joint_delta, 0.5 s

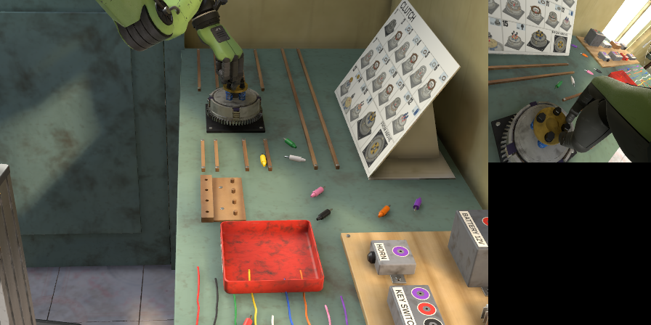R joints 10 32 79 -108 123, 377 -487 109, 5 -3 -100, -68 -73 -2, 8, tips 15 30 124, 15 63 125, 7 43 74, -10 40 66. Torso joints 917. Base. Camera -1110 -671 814, 85 8 -53, 11 -99 3

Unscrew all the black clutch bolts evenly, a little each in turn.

R498501502501497495t500504500i500496500m500500499r500500499
